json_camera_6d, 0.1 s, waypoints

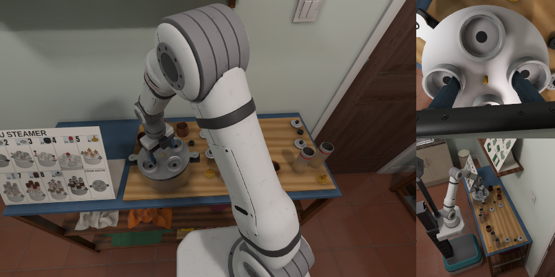R -173 58 754, 1 64 77, 67 -57 47, 82. Base. Camera 753, 0 -64 -77
{"arm": {"position": [-0.173, 0.058, 0.754], "rotation": [-0.743, -0.511, 0.432, 0.669, -0.575, 0.472], "gripper": 0.082}, "base": [0.000, 0.000, 0.000]}

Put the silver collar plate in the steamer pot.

{"arm": {"position": [-0.173, 0.066, 0.763], "rotation": [-0.743, -0.511, 0.432, 0.669, -0.574, 0.472], "gripper": 0.068}, "base": [0.000, 0.000, 0.000]}
